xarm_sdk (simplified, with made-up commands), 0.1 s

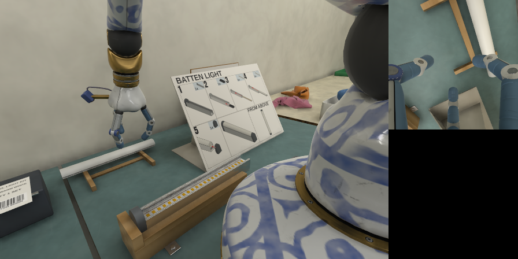R 508 -249 124, 19 -9 -98, -7 -99 8, 67, tips 0 -42 146, 36 20 146, -35 21 147. Base. Camera 218 228 351, 19 -90 -38, -98 -19 -5
arm.set_servo_cartesian([508.3, -248.5, 124.4, 175.5, -11.3, -3.1])
arm.set_gripper_position(398)
arm.move_thumb(0.0, -41.5, 146.3)
arm.move_index(35.9, 20.4, 146.5)
arm.move_middle(-35.5, 20.5, 146.7)
base.move(0.0, 0.0, 0.0)

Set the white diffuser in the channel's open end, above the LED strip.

arm.set_servo_cartesian([556.8, -274.2, 110.4, 174.9, -4.8, 19.3])
arm.move_thumb(0.0, -41.7, 146.3)
arm.move_index(35.7, 20.4, 146.5)
arm.move_middle(-35.2, 20.2, 146.7)
